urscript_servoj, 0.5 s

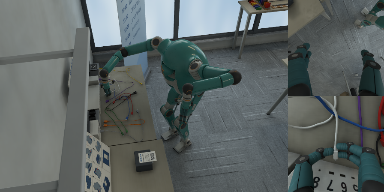R joints 68 59 -48 78 71 -84 -56, 568 -330 762, 4 -1 -100, 7 100 -1, 5, tips 0 -13 129, 12 8 130, -12 10 130. L joints 83 122 -60 126 -68 82 -122, 332 422 995, 1 1 -100, -86 -51 -1, 126, tips 0 75 145, 12 -74 147, -12 -74 147. Torso joints 430. Base. Camera 1191 1276 2312, -39 -62 -69, -82 57 -5
servoj([1.1863, 1.0227, -0.8460, 1.3561, 1.2390, -1.4673, -0.9805]) # right
rq_move(245) # right
set_thumb([0.000, -0.013, 0.129]) # right
set_index([0.012, 0.008, 0.130]) # right
set_middle([-0.012, 0.010, 0.130]) # right
servoj([1.4532, 2.1265, -1.0474, 2.1990, -1.1927, 1.4332, -2.1210]) # left
rq_move(0) # left
set_thumb([0.000, 0.075, 0.145]) # left
set_index([0.012, -0.074, 0.147]) # left
set_middle([-0.012, -0.074, 0.147]) # left
set_torso([0.430])
set_base([0.000, 0.000, 0.0000])

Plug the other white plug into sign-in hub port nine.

servoj([1.1724, 1.0119, -0.8504, 1.3414, 1.2202, -1.4419, -0.9736]) # right
rq_move(255) # right
set_thumb([0.000, -0.007, 0.125]) # right
set_index([0.012, 0.004, 0.127]) # right
set_middle([-0.012, 0.005, 0.128]) # right
set_base([0.000, 0.000, 0.0002])
